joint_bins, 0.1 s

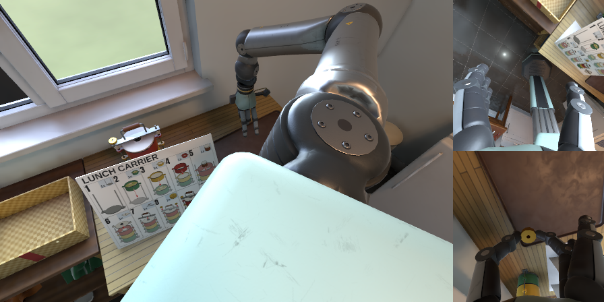R joints 100 91 -124 86 -66 1 -53, 344 -642 955, -1 -1 -100, -75 66 0, 21, tips 0 -20 145, 23 87 141, 0 18 146, -23 78 145. L joints 148 32 -124 115 -72 43 -105, 453 176 1317, 0 0 -100, 0 -100 0, 126, tips 0 76 145, 23 -74 147, 0 -74 147, -23 -74 147. Torso joints 881. Base. Head -60 54. Camera 91 -66 1598, 29 -51 -81, -87 -50 0

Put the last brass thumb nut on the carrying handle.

128 119 131 127 126 130 119 12 128 128 128 128 128 128 128 128 128 128 128 128 128 128 128 128 128 128 128 255 128 128 128 128 128 128 128 128 128 128 128 128 128 128 128 128 128 128
